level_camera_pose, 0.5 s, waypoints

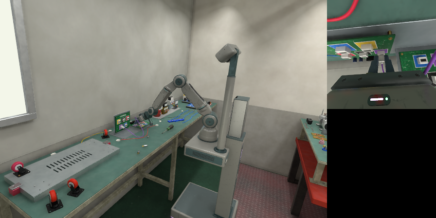R -213 614 1641, -67 64 38, -49 0 -87, 18. Base. Camera 658, 2 28 96, 100 -6 0
R447653660433564538451500413018 B500500500

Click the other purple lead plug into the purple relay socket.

R447653660434566536451499413000
